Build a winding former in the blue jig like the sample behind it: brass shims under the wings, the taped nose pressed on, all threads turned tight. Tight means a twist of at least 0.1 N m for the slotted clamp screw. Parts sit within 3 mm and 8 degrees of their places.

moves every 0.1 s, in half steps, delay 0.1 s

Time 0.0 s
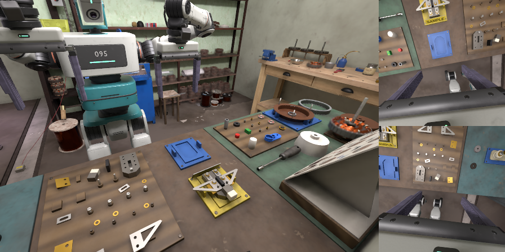C531 R412551356500600500410500456128e341497377 L492560403500600500410500456128e517505473

hold
B505500505
B517500518
B532501534
R506504497 L506504497 B545502547
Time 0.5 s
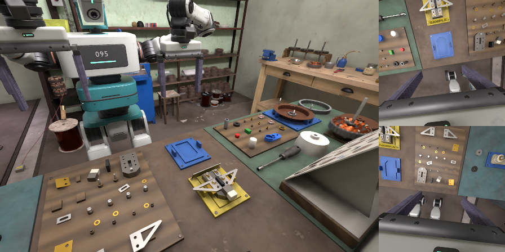C531 R418550353501600500412500452128e345497374 L496560403500600500412500452128e519505473

B553503555
B555503557
R502500500 L500500502 B551502553
B541501544
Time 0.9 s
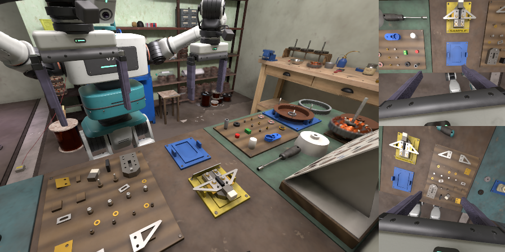C531 R452551339500600500421500439128e374497349 L520560402500600500421500439128e530505475

B527501530
L496498502 B512501513
R494496501 L496496500
hold
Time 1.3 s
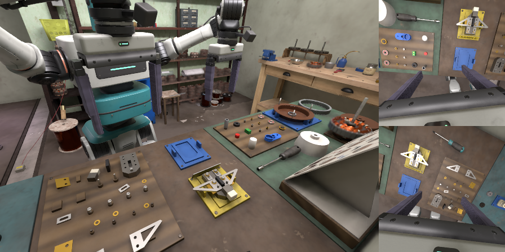C531 R468551335500600500426500433128e394497336 L531561403499600500426499433128e536505477

L498500500
hold
hold
hold
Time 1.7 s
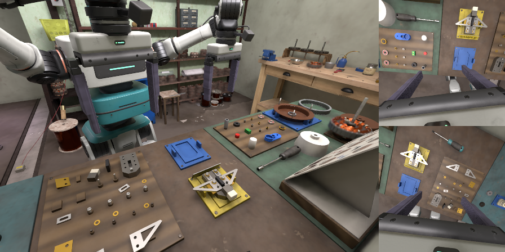C531 R467551335500600500426500433128e392497337 L530560403500600500426500433128e536505477

R495508508500504500460 L503500516
R490520517500506500460 L507500537
R481534530500510500460 L512498567
R474546542500512500460 L516500594
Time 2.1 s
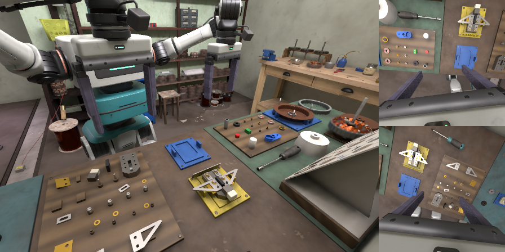C531 R465554338500600500424500435104e391497336 L531560408500600500426500433128e536506481

R469562553500512500472 L516500608
R465578559500514500500e473512490 L516500610
R465586559502514500500e479512490 L516500610
R467590555502512500500e487516489 L518500610
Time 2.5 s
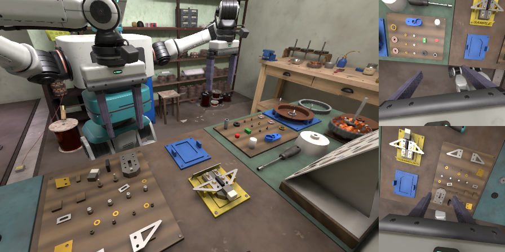C531 R458569350500600499417500444065e385499334 L535561432500600499426499433128e536514502

R470596547502512500500 L518498608
R474596540500514500500 L517500604
R483586529500514500500 L513500577e475532554
R490572517502512500500 L508500549e481512532
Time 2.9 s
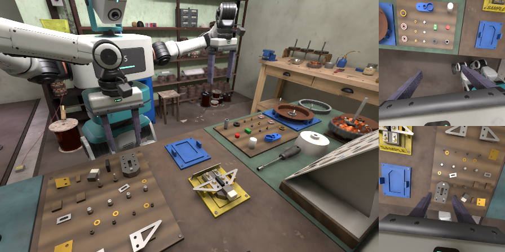C531 R452590360500600499412500452065e384504331 L538561454500600499426499433128e531525520

R495554506502510500500 L504498522e491500513
R498536502500508500500 Le498496502
R500520500
R500512500
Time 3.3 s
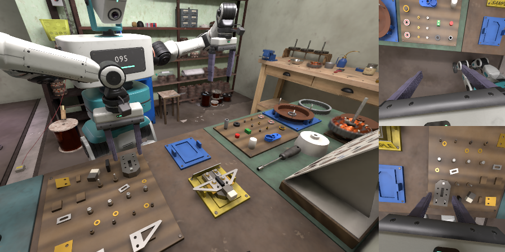C531 R451600361500600500409500459065e387508330 L539560459500600500426500433128e528527525

hold
hold
hold
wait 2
R502510500
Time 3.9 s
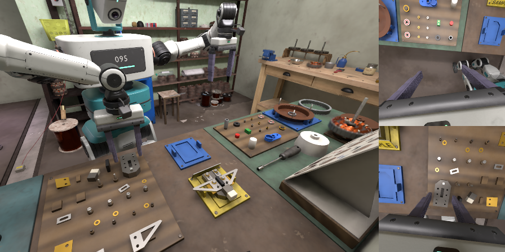C531 R451601361500600500409500459065e388508329 L539560459500600500426500433128e529527525

R502520498
R500530498
R500532500
R500526502
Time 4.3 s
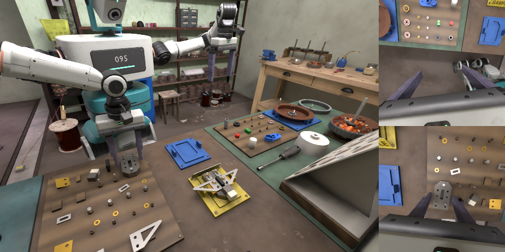C531 R451606361500600500409500459065e389510329 L539560459500600500426500433128e529527525

R500516500
R500508500
R500502500
hold
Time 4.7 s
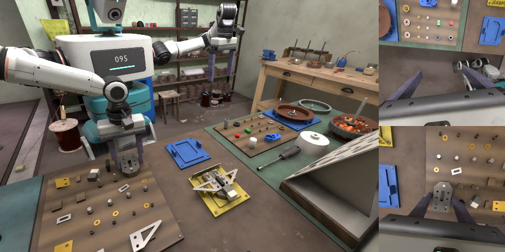C531 R451609361500600500409500459065e390512328 L539560459500600500426500433128e529527525

R500498500500500500460
R500500500500500500460e500494502
R500500500500500500460e502494502
Re502496502
R500500500500500500490
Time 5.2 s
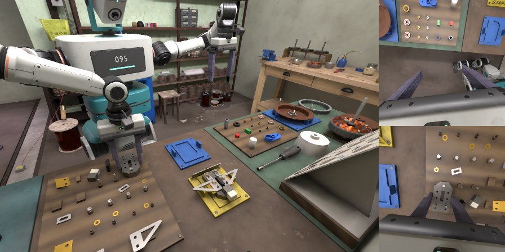C531 R451609361500600500409500459055e390512329 L539560459500600500426500433128e529527525

R500500500500500500490
R500500500500500500490
hold
hold
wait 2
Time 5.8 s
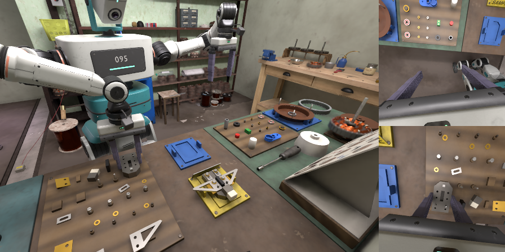C531 R451609361500600500409500459055e390511329 L539560459500600500426500433128e529527525

R500490500
R500478500
R502458500 L500500502
R504446502
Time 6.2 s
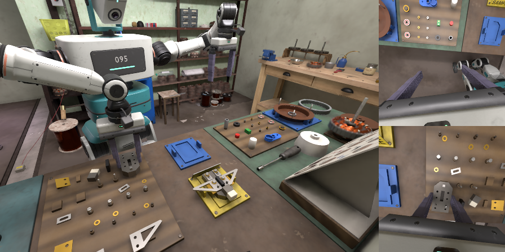C531 R451607361500600500409500459055e390511329 L539560458500600500426500433128e529527525

R515438507
R533442513500498500500
R564454528500496500500
R591466542500496500500e587484534
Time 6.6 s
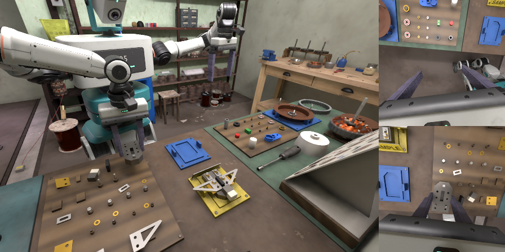C531 R456595363499600500409500458055e390506331 L539560459500600500426500433128e528527525

R606478552500496498500e603492543
R612488554500496498500e604502549
R612496554500496498500e603514555
R610502552e597522561
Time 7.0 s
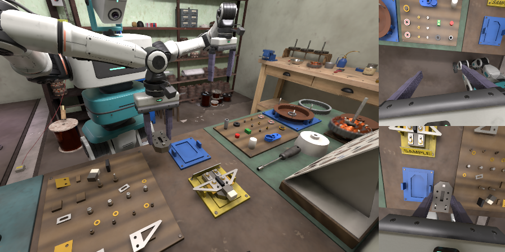C531 R479592374499600500411499455055e412505340 L539560459500600500426500433128e528527525

R596510545500498498500e581526557
R575516535500496498500e562528548
R548520520e540526530
R525524508498498498500e521520514
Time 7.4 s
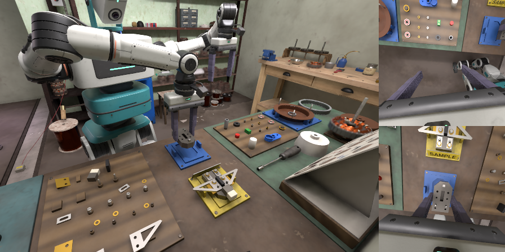C531 R499596383499600501412499453055e431511352 L539560459500600500426500433128e528527525

R510540501e512520505
R502552498e508526499
R498536498e504520496
R498512498e500504498
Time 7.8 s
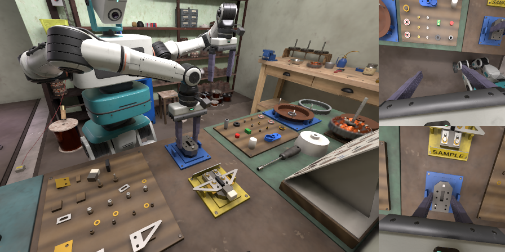C531 R501606384500600500412500452055e435517354 L539560459500600500426500433128e528527525

Re500498500
hold
hold
hold
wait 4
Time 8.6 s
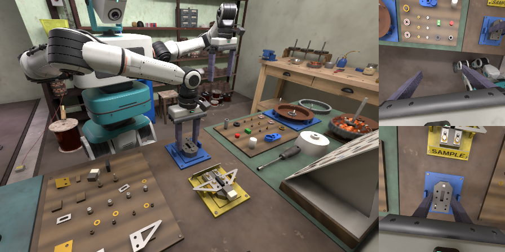C531 R501607384500600500412500452055e435518354 L539560459500600500426500433128e528527525

R498492502
hold
R500494500
hold
hold
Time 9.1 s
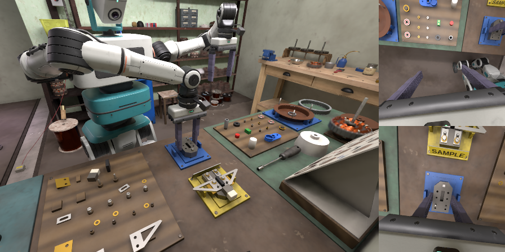C531 R501607384500600500412500452055e435518354 L539560459500600500426500433128e528527525

R498494502491500505500
R496494502483500509500
R498496502485500507500
R500500500
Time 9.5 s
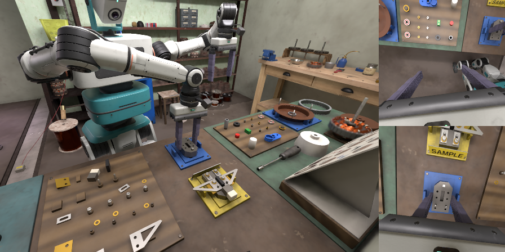C531 R500607384496600492412492453055e437517358 L539560459500600500426500433128e528527525

R500500502
R501498506
R501496508502498500500
R501496508504498498500
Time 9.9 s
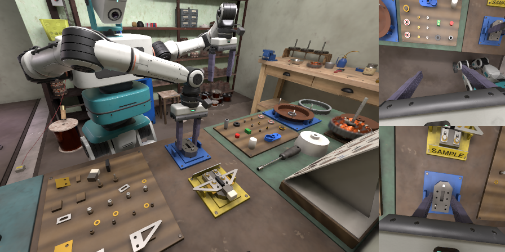C531 R500608385495600491412492453055e439518359 L539560459500600500426500433128e528527525

R499498506509500495500
R500500504513500493500
R498502502512500495500
R498502500508500497500
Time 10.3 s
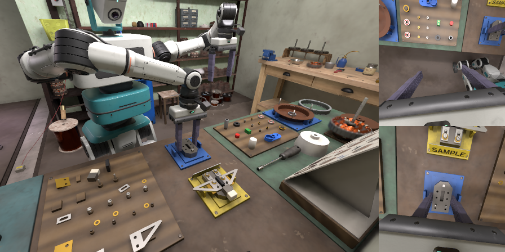C531 R500609384499600498412498452055e437519356 L539560459500600500426500433128e528527525

hold
hold
R498496500500500500500
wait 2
R500500500500500500510
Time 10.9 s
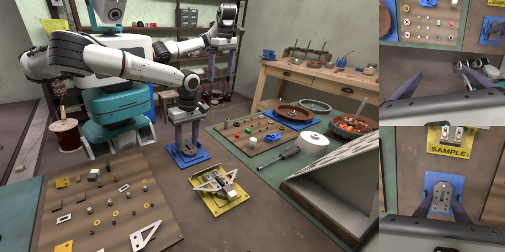C531 R500609384500600500412500452055e435519354 L539560459500600500426500433128e528527525

R500500500500500500506
hold
hold
R498500500
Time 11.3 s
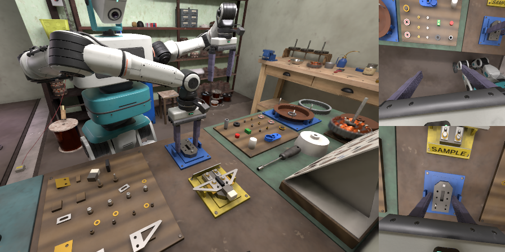C531 R500609384500600500412500452065e435519354 L539560459500600500426500433128e528527525

R498492500
R500480500
R500466500
R498456498500500500460e490472501
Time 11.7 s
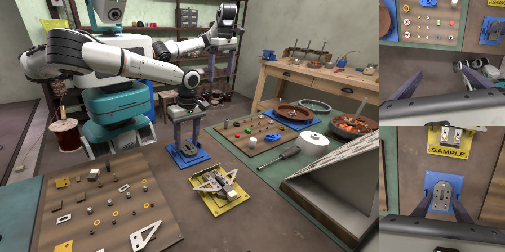C531 R500606384500600500412500452061e435518354 L539560459500600500426500433128e528527525

R483456490500500500460
R464462477500500500476
R440472456
R419480441
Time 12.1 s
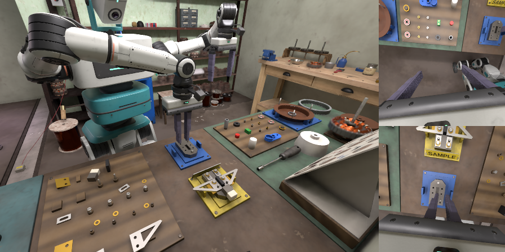C531 R495597381501600500412500452021e430512351 L539560459500600500426500433128e528527525

R406488433e409476440
R400494431e402482445
R398498429e396490449
R398502429e394498454
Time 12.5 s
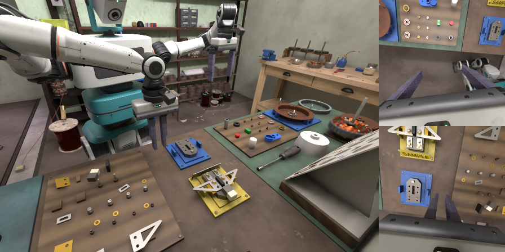C531 R474595366501600500412501452016e410507338 L539560459500600500426500433128e528527525

R398506429e393506462
R402512431e392512470
R415518442e407518480
R432522454e427520487
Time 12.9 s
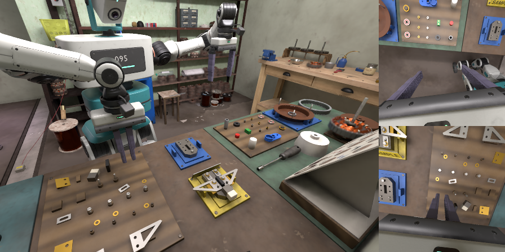C531 R452597351501600500412501452016e385508329 L539560459500600500426500433128e528527525

R457526468e458514494
R480526482e484510497
R493518493e498506498
R496510500e502506498
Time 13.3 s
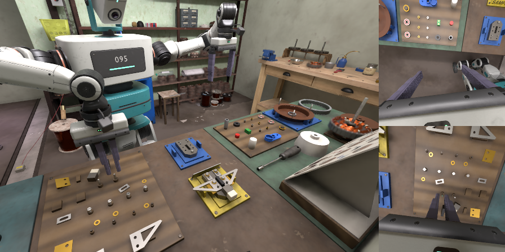C531 R444602345501600500412501452016e374512327 L539560459500600500426500433128e528527525

R500504500
hold
hold
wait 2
R500510500
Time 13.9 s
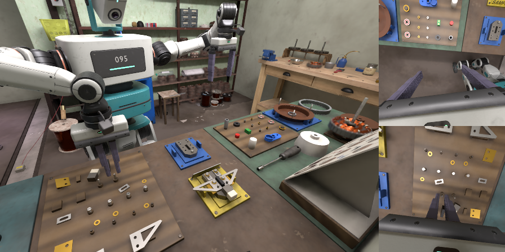C531 R444603345500600500412500452016e375513327 L539560459500600500426500433128e528527525

R500520500
R500520502
R500514500
R500508500
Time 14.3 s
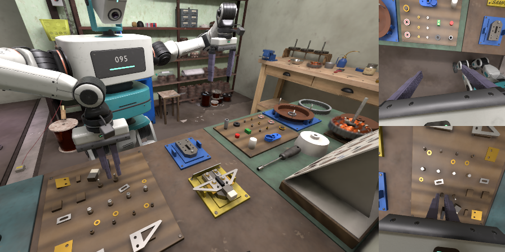C531 R444606345500600500412500452016e375514326 L539560459500600500426500433128e528527525

hold
hold
R500500500500500500484
hold
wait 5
